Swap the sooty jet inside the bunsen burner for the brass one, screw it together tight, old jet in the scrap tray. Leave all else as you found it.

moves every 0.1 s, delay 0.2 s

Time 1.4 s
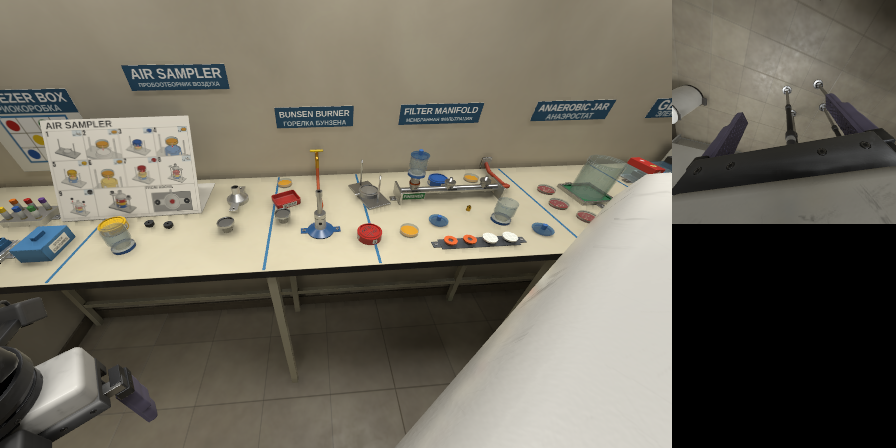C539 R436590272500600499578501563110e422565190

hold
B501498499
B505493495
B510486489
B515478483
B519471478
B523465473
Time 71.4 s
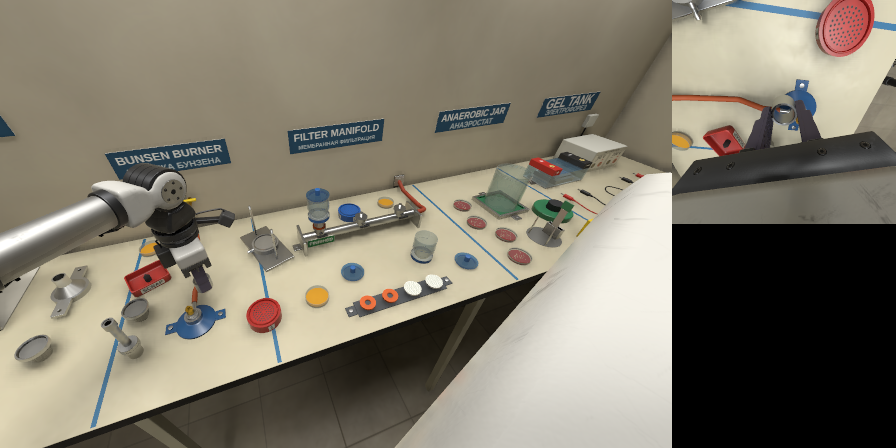C539 R429609341500600500564500423031e406546255

R493508487
R498509495
R499504499
hold
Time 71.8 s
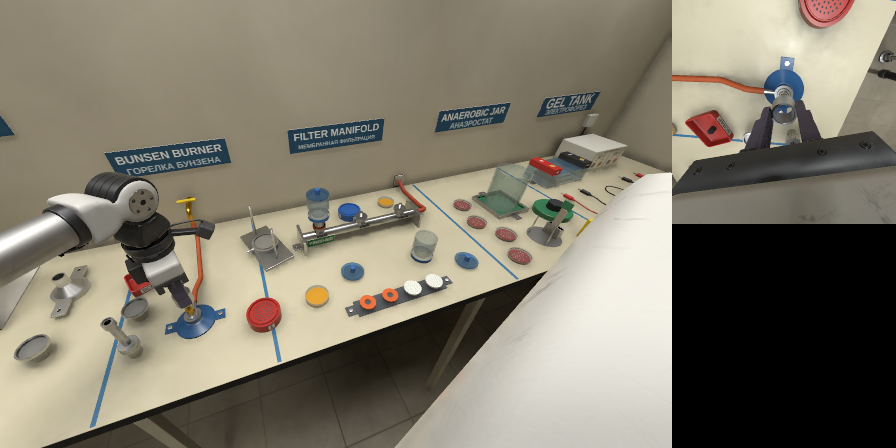C539 R425610334500600500564500423031e405547247

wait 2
R499508501
R499517501
R499523501
R499522500
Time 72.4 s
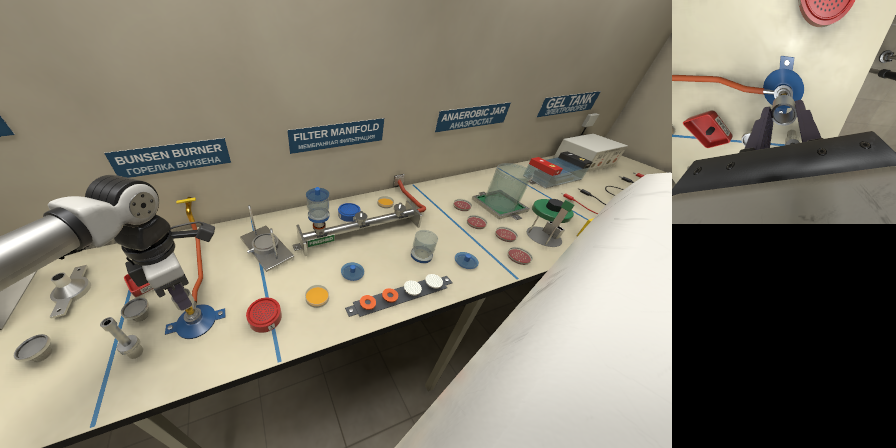C539 R425612335500600500564500423031e405548248

R500517500
R500512500
hold
R500502500
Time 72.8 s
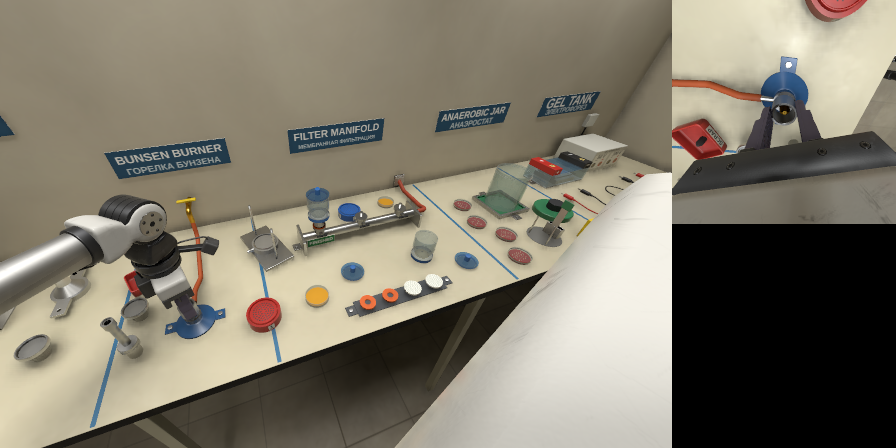C539 R425620335500600500564500423031e404551248

hold
hold
R500501500500500500514
hold
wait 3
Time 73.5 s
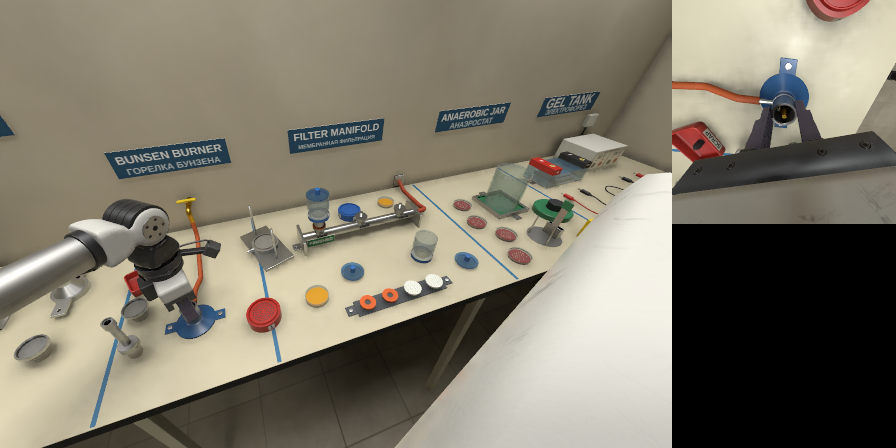C539 R425621335500600500564500423031e404552248

R500500500
R500495500
R500487500
R499478499
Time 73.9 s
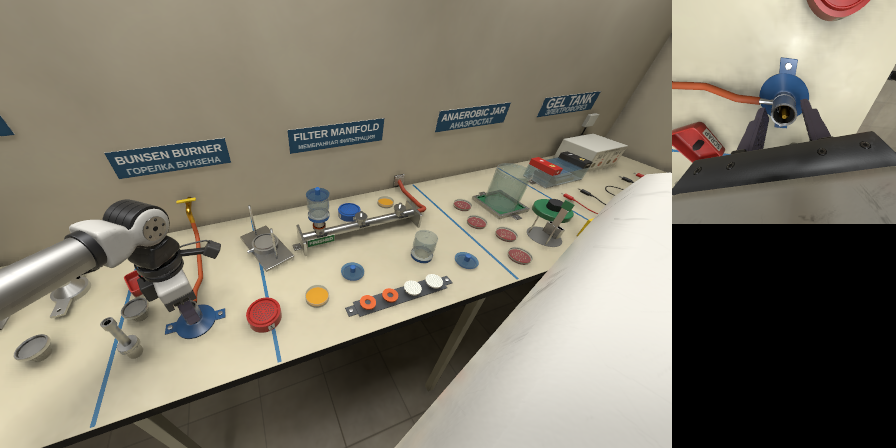C539 R425621335500600500564499423045e404551248

R498472498
R491469494500499500500
R482468487e503491481
R472471479500499500504e503494473
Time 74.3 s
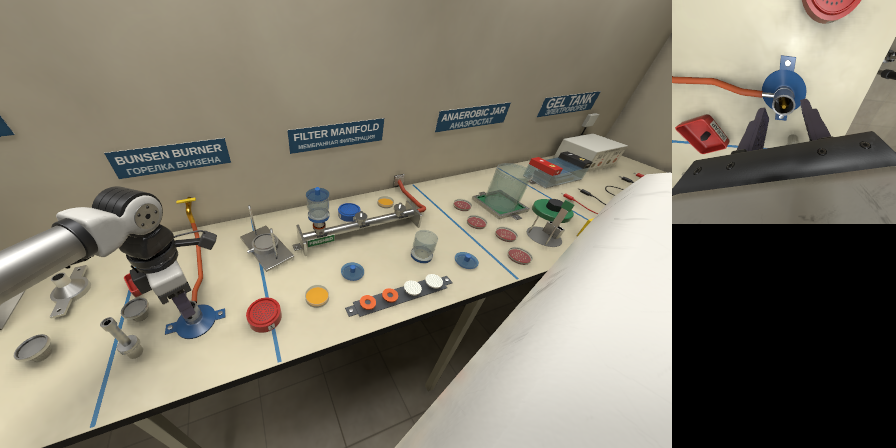C539 R425612334500600500564500423045e405547246

R466475474500499500500e504496470
R464480473e505497470
R465484474500499500500e505498473
R472492478e503501479
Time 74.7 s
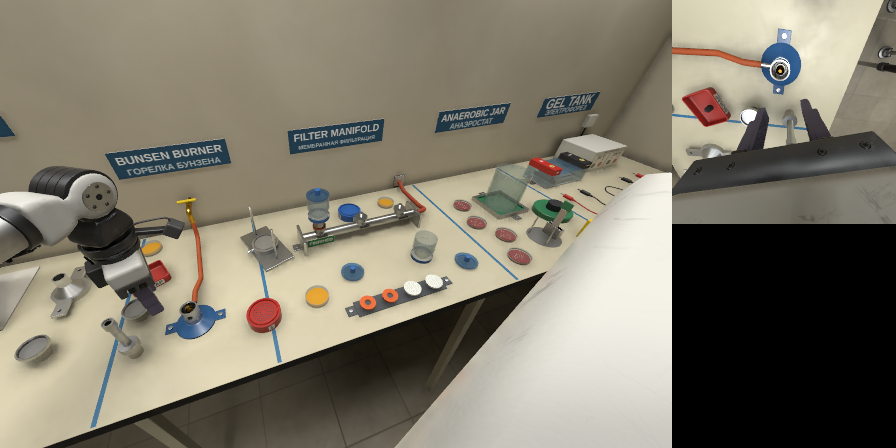C539 R413601326500600500565500424049e407545235

R481500486500499500500e501504487
R490504493
hold
R499501499
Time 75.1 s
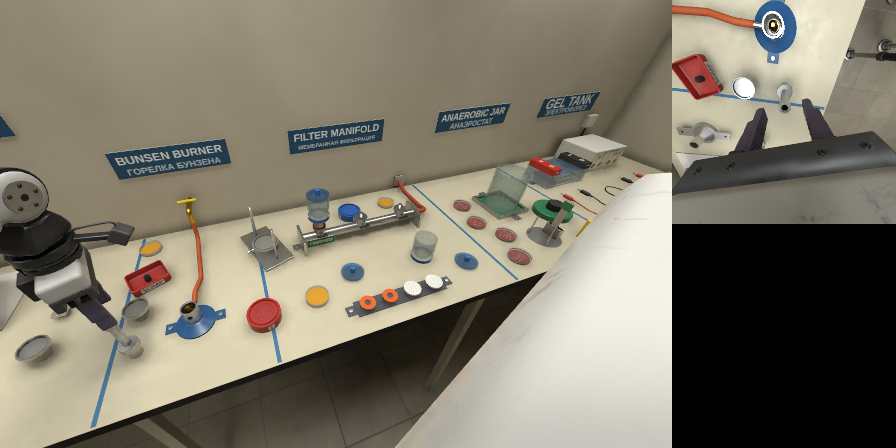C539 R404598318501600500566500425049e408546229

hold
hold
R499510500
R499521500
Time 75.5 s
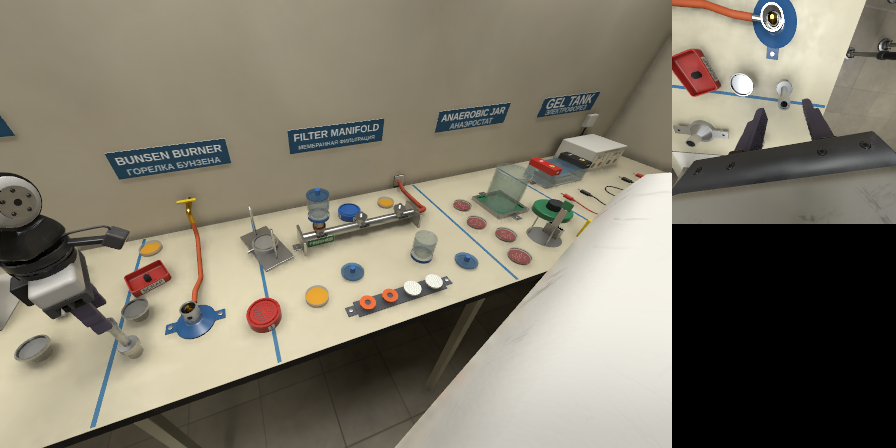C539 R403599318500600500566500425049e408546228

R500534500
R500541500
R500543500
R500539500
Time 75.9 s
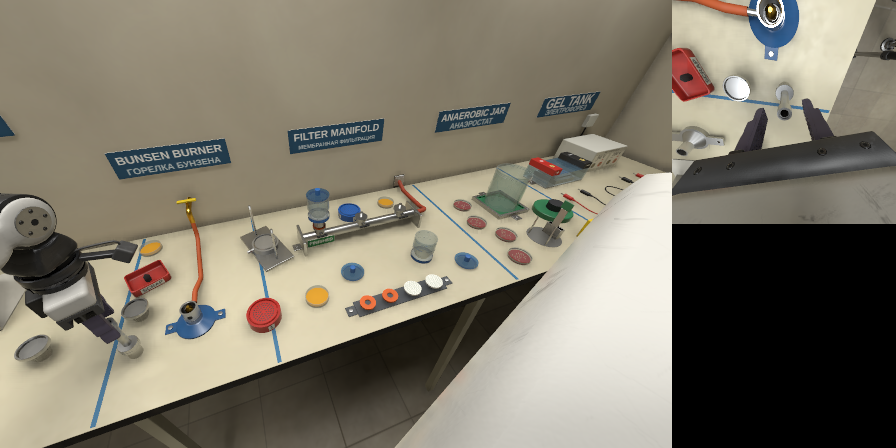C539 R403611318501600500566500425049e406551228

R500528500
R500517500500500501500
R500507500
hold
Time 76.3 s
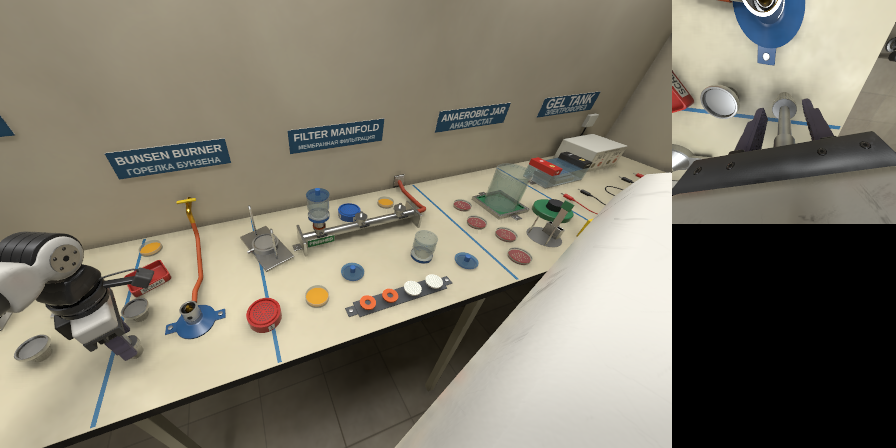C539 R403623318500600500566500425049e405556228

hold
R500499500500500500472
hold
hold
hold
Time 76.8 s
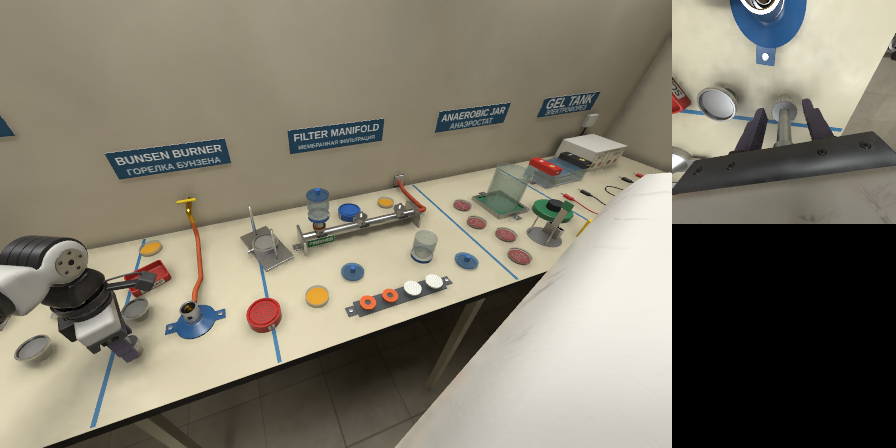C539 R403623318500600500566500425049e405556228

hold
hold
hold
hold
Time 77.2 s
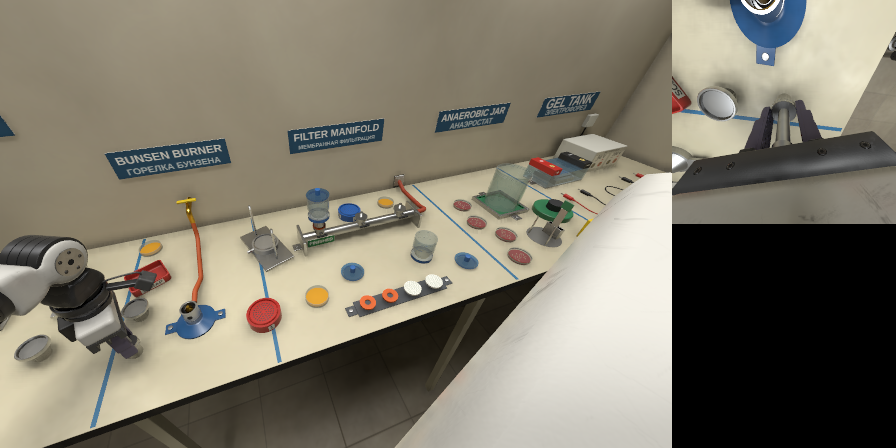C539 R403623318500600500566500425032e405556228

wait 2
R501491500
R503480502
R512469509
R523465517e501485517
R533466525
R538471528
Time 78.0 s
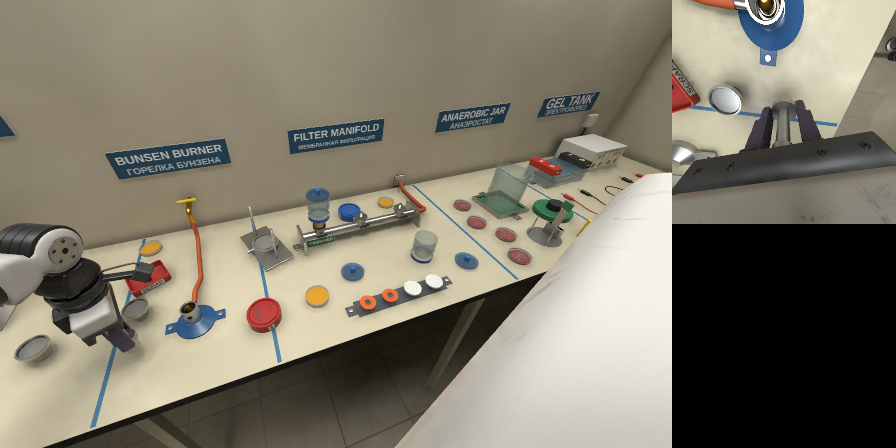C539 R406615320500600500566500425032e406551231

R539479528
R535488526
R524500518
R513508510
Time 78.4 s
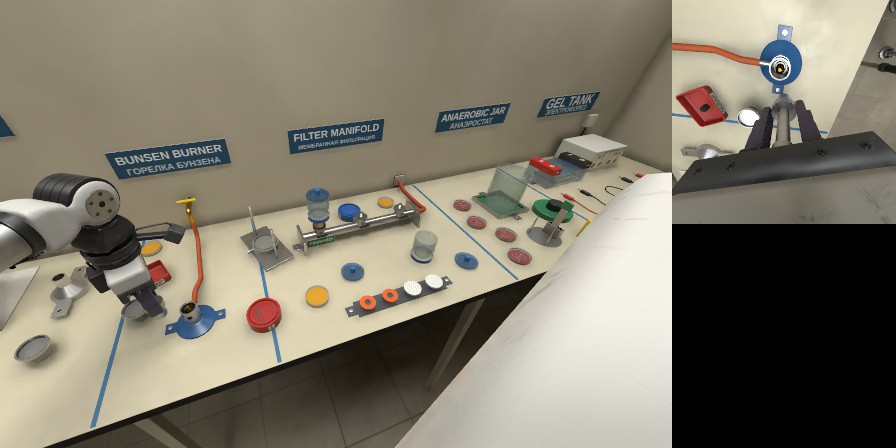C539 R420604331499600500566500425032e406545244

R505508504
hold
R500500500
hold
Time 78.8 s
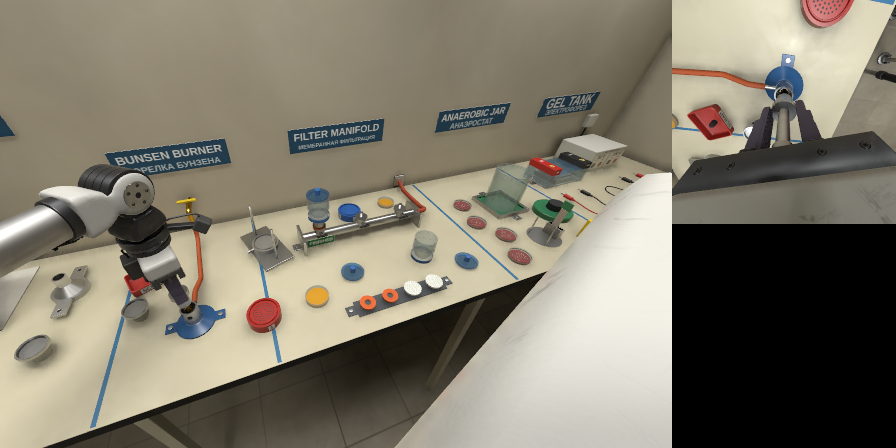C539 R425606335500600500566500425032e406545247

hold
R500506499
R499512499
R499513499
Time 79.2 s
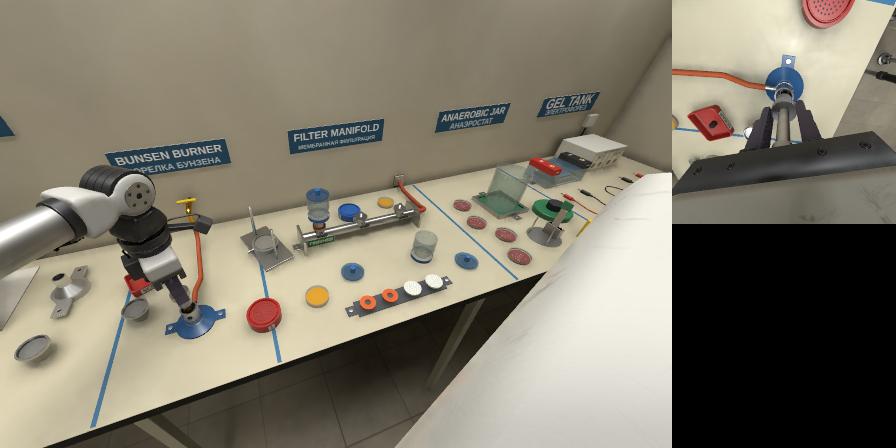C539 R425606335500600500566500425032e406546247

R499510500
R501508500
R500509500
R500509500
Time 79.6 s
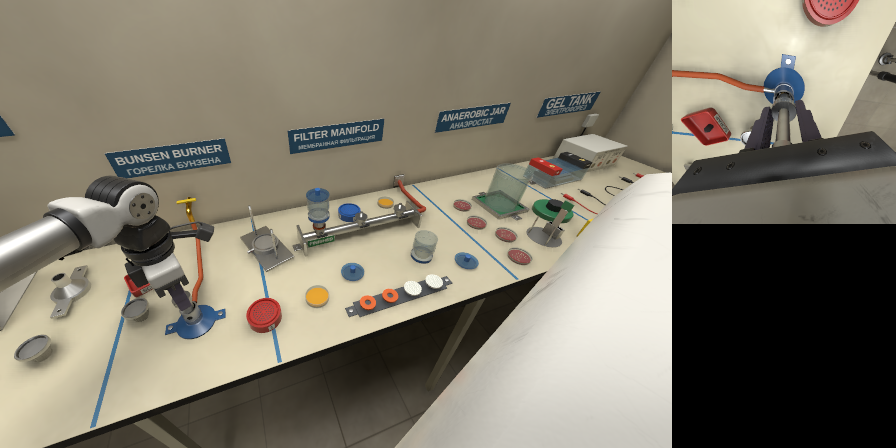C539 R425611334500600500566500425032e405548247

R500508500
R500505500
hold
hold
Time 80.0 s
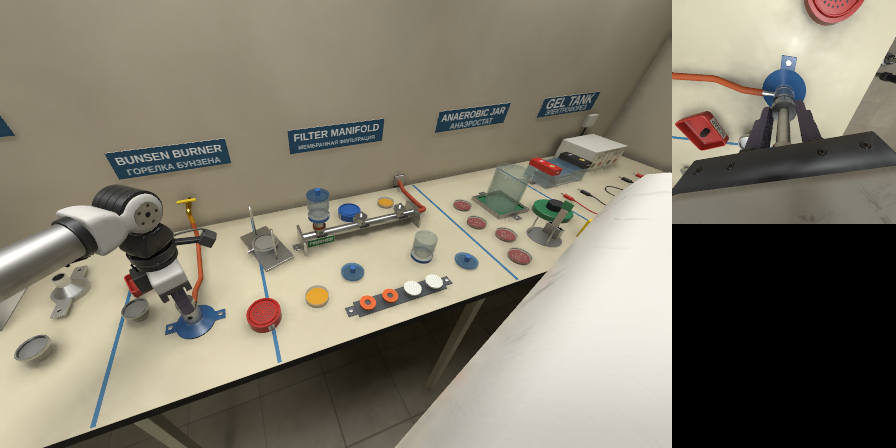C539 R425615334500600500566500425031e405549248

R499501499500523500500
R499501499500545500500e495517499
R499501499500558500500
R499501499500559500500
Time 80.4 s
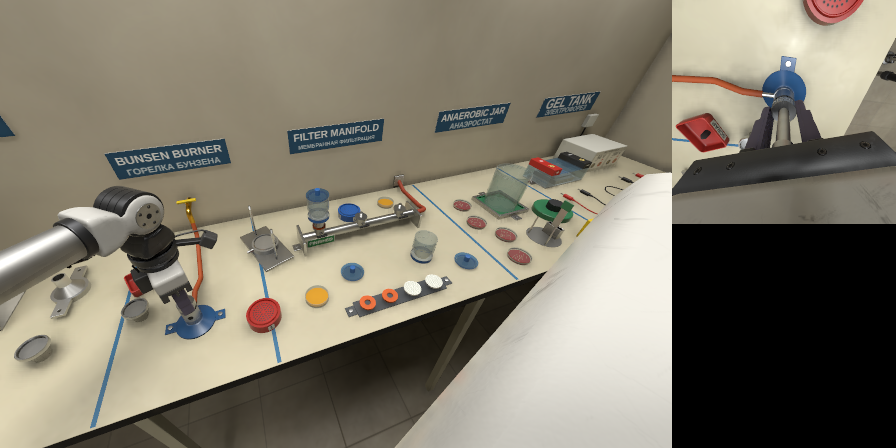C539 R425615334500600500551500414031e404552247

R499501499499559501500
R499501499500559501500
R499501499500559501500
R499501499499559500500e497515502
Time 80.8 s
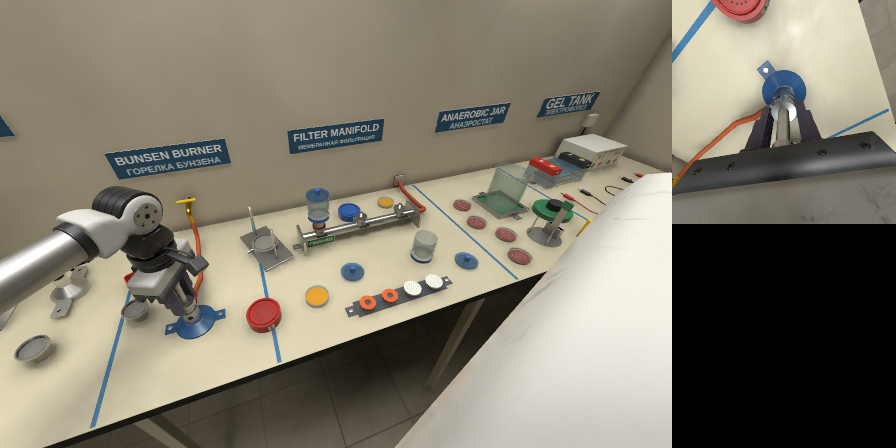C539 R425615335500600500474500403031e402557248

R499501498499560501500
R499501498499560501500
R499501498500559501500
R499501498499559501500
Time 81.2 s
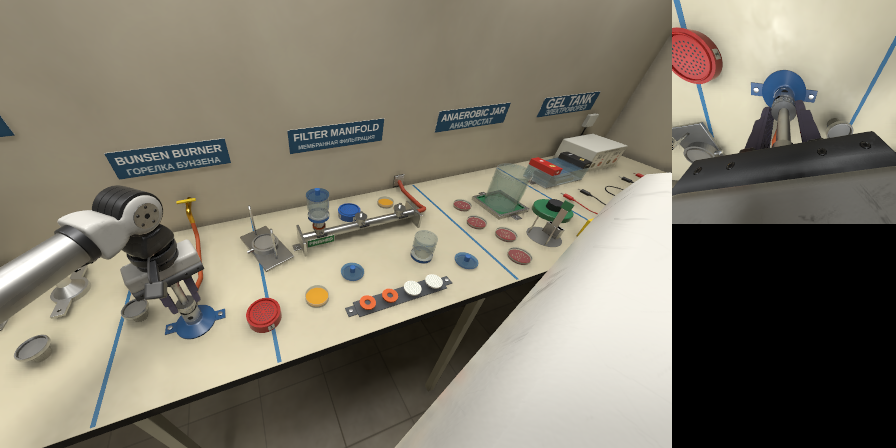C539 R425615335500600501412500452031e401562248

R499501498499559501500e498513501
R499501498499560501500
R499501498500559501500
R499502498500559501500
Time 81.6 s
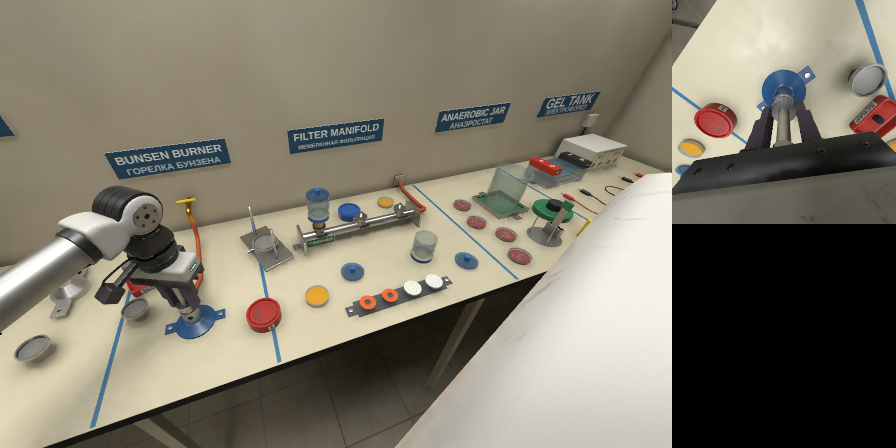C539 R425615335501600501404501529031e400567249

R498502498500559501500
R498502498500560502500
R498501499500559502500e500499499
R498501499500559501500e501492499
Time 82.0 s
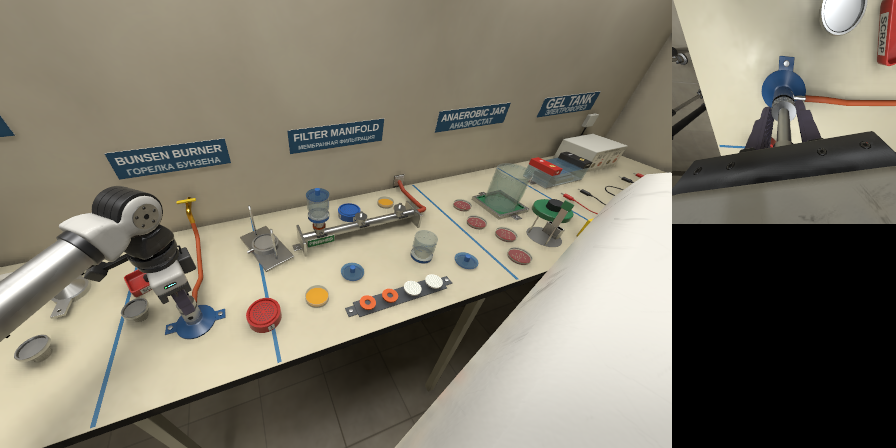C539 R425615335501600500455500589031e400570249

R498501499500559501500
R498501499500560501500
R498501499500559501500
R498501499500559501500
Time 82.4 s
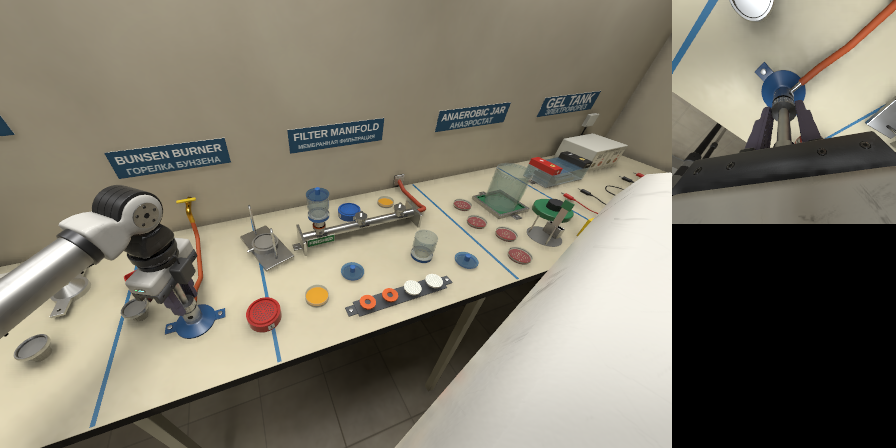C539 R425614335501600500533500594031e400569249

R498501499500559501500e500494497
R498501499500556501500e501489498
R498501500500537501500
R498501500500516501500
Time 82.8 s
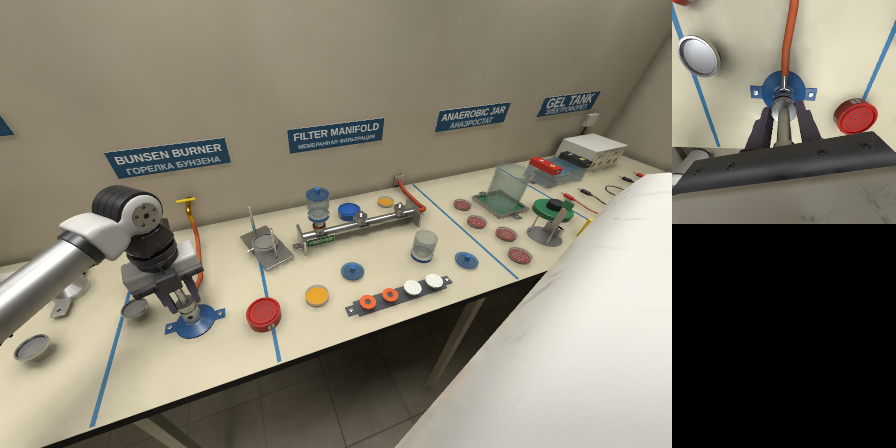C539 R425615334501600500591499541031e400569249

hold
hold
R499502500500500501510
hold
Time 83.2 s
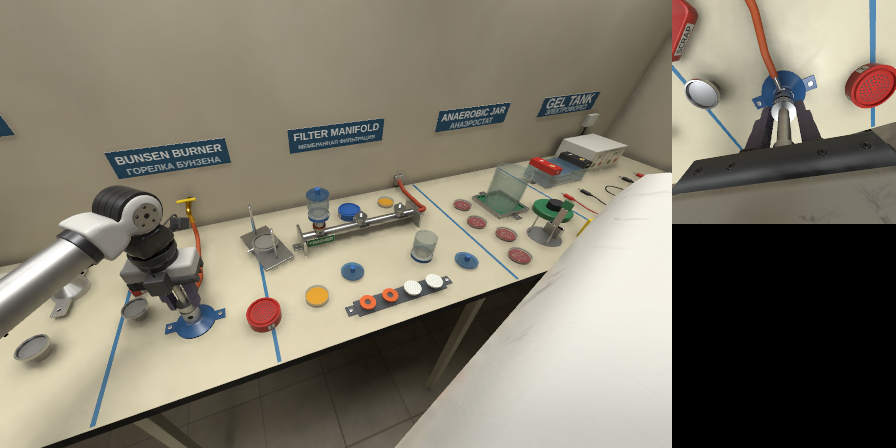C539 R425614335501600500598499520031e400568249

hold
hold
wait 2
R500499499500497500500
R500499500500478500500
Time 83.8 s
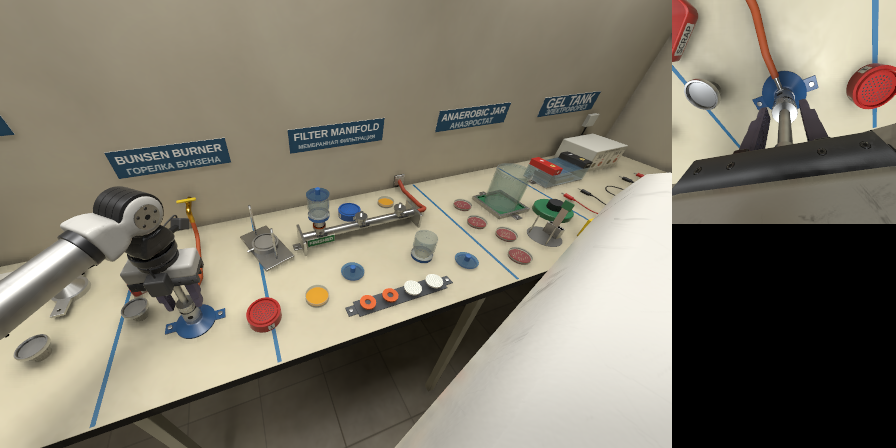C539 R425615335500600500598500520041e401568249

R500500500500457500500
R500500500500445500500
R500500500500442500500
R499499500500442500500
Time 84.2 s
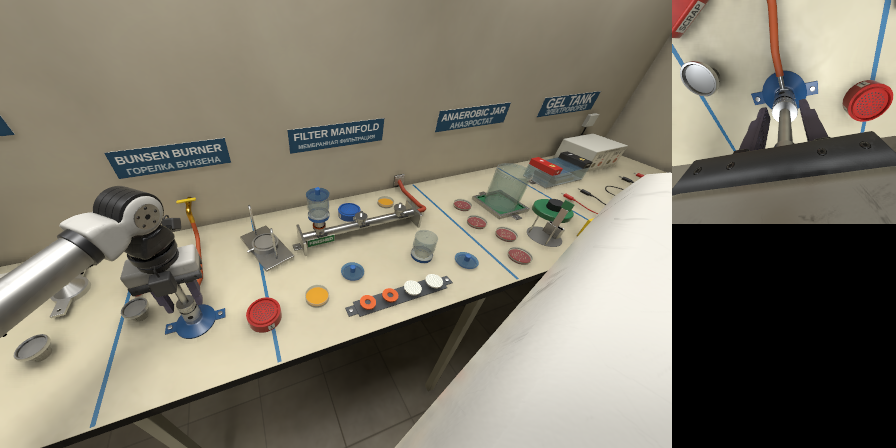C539 R425615334500600500584500554041e401566249

R500500500501442499500
R500500500501442500500
R500500500500442500500
R500500500500442499500
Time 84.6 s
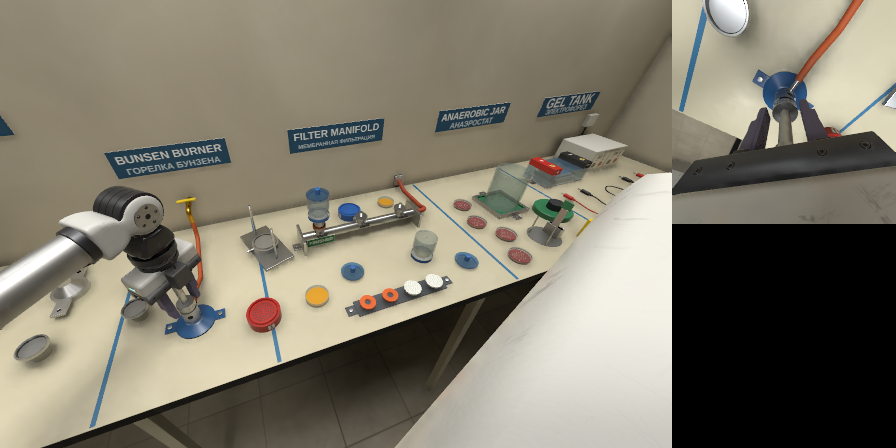C539 R425615334500600500520500598041e401561248

R500500500500442499500
R500500500500442500500
R500499500500442500500
R500500500501442500500
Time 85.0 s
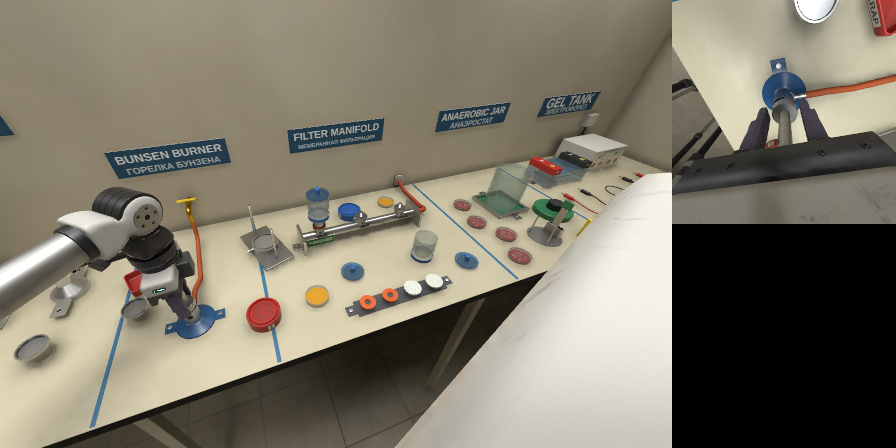C539 R425615334500600500436500577041e403556248

R500500500501442500500
R500500500500442500500
R500500500500442499500
R500499500500442499500e501495500
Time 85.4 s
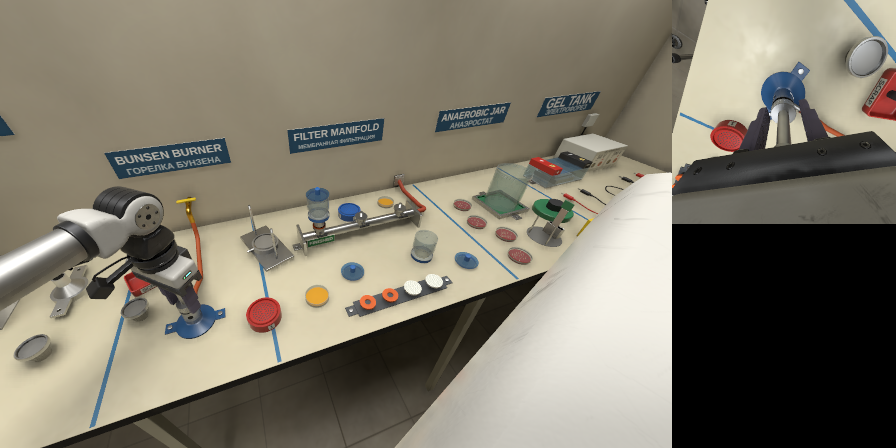C539 R425615334500600500402500518041e404550248

R500499500501442500500e499502499
R500500500500442500500
R500501500500441500500e501498501
R500500500500441499500e499502500
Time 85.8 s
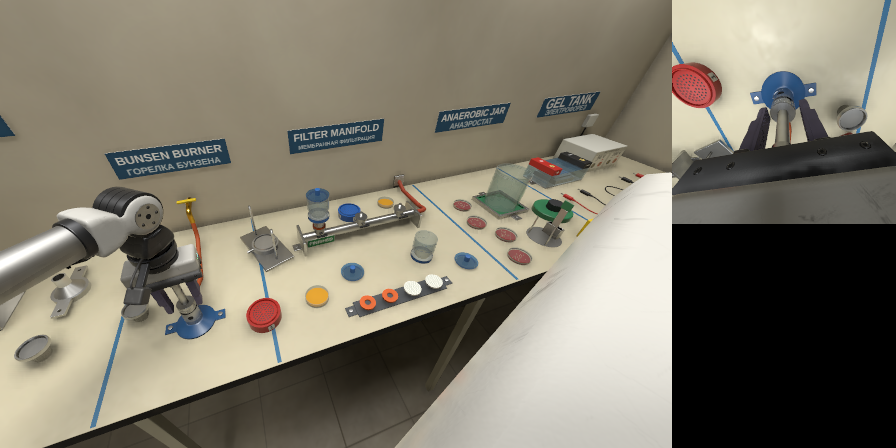C539 R425615334500600500419500442041e405549248

R500500500500442500500
R500500500500442500500e499503500
R500500500500442500500e499503500
R500500500501442499500
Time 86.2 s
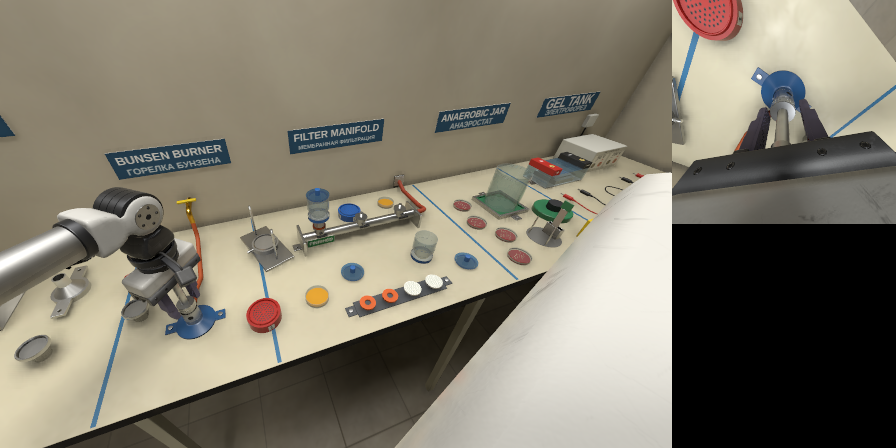C539 R425615334500600500485500401041e405548248

R499499500500446500500
R500500500500464500500
R500500500
R500500500500497500500
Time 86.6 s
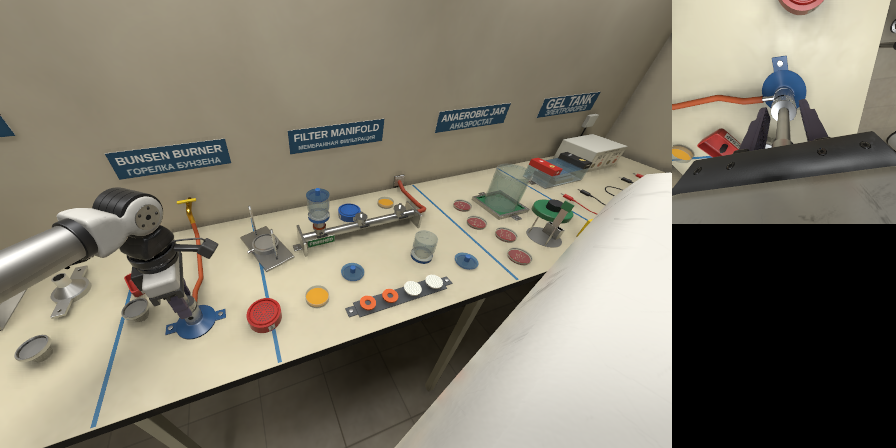C539 R425615334500600500557500418041e406545248

R500499500500500500480
hold
hold
hold
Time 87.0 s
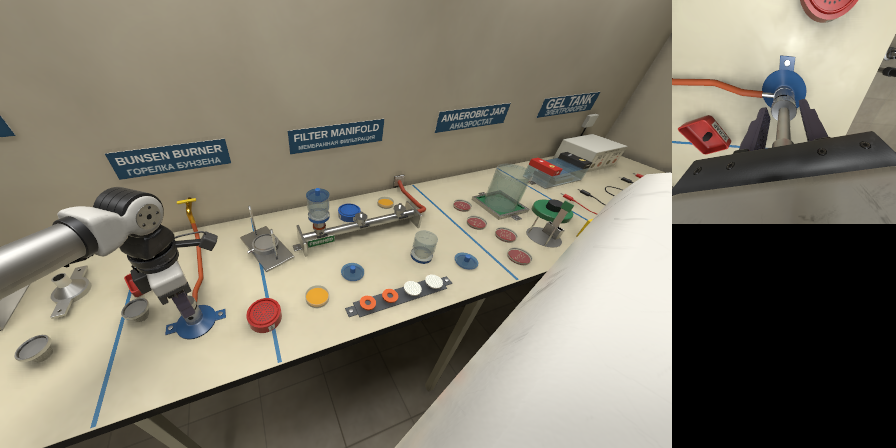C539 R425615334500600500562500422041e406545248

hold
hold
R500500500500504500500
R500501500500522500500
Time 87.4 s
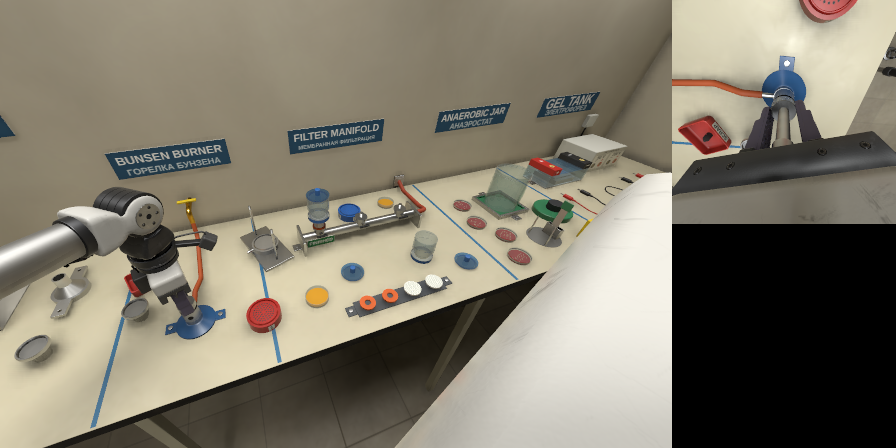C539 R425615334500600500562500422032e406545248

R500501500500543500500
R500501500500556500500e494519500
R500501500500559500500
R500501499500558500500
